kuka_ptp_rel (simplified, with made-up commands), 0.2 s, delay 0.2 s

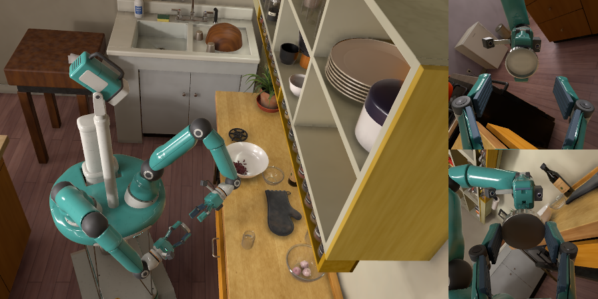R joints -20 67 96 90 87 -109, 400 211 142, -32 91 27, 57 42 -71, 54. L joints 47 16 118 49 82 -9, 374 280 161, 31 -91 -27, -76 -7 -65, 78. Torso joints 533. Camera 1314 -213 1585, -61 39 -69, 45 89 10

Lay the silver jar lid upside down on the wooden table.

R: GRIP(45.2)
L: PTP_REL {A1 -1.13, A2 0.22, A3 1.13, A4 0.87, A5 -1.49, A6 -0.50}
